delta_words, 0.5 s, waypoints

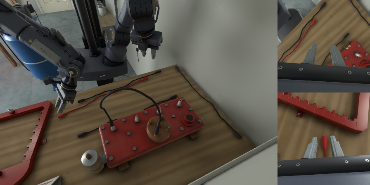R -398 561 384, -51 77 -39, -61 0 79, 31. L 42 349 519, 15 94 30, 89 0 -45, 34. Base. Camera 628, -1 76 65, 100 1 0

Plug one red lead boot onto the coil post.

R left 9 down 53 near 7 ccw 1 L right 1 down 1 near 2 tipaway 0 B500500500
